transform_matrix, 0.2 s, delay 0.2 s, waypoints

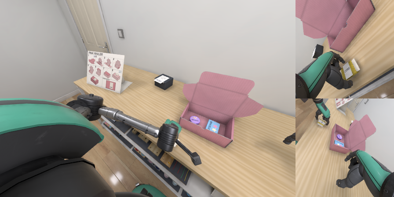R 474 -265 155, 5 -2 -100, 43 90 0, 46, tips 15 5 125, 15 89 126, 6 43 74, -10 41 66, -21 39 59. L 364 125 21, 3 26 -97, -100 9 0, 43, tips 15 -7 125, 15 -86 126, 6 -44 75, -10 -40 66, -21 -39 60. Base. Head 35 37. Camera 109 50 496, 60 46 -65, 57 -82 -5
right matrix: -0.901 0.431 0.047 0.474 0.430 0.902 -0.024 -0.265 -0.053 -0.002 -0.999 0.155; gripper: 0.046; thumb: 0.015 0.005 0.125; index: 0.015 0.089 0.126; middle: 0.006 0.043 0.074; ring: -0.010 0.041 0.066; little: -0.021 0.039 0.059
left matrix: -0.089 -0.996 0.027 0.364 -0.962 0.093 0.257 0.125 -0.258 -0.003 -0.966 0.021; gripper: 0.043; thumb: 0.015 -0.007 0.125; index: 0.015 -0.086 0.126; middle: 0.006 -0.044 0.075; ring: -0.010 -0.040 0.066; little: -0.021 -0.039 0.060
base: 0.000 0.000 0.000
head: 0.615 0.641

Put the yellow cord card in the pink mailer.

right matrix: -0.901 0.431 0.047 0.474 0.430 0.902 -0.024 -0.265 -0.053 -0.002 -0.999 0.154; gripper: 0.047; thumb: 0.015 0.004 0.125; middle: 0.006 0.044 0.073; little: -0.022 0.039 0.059
left matrix: -0.099 -0.995 0.024 0.364 -0.963 0.102 0.250 0.125 -0.251 0.002 -0.968 0.017; gripper: 0.039; thumb: 0.015 -0.012 0.125; index: 0.015 -0.081 0.126; middle: 0.006 -0.044 0.074; little: -0.021 -0.039 0.059
head: 0.612 0.641
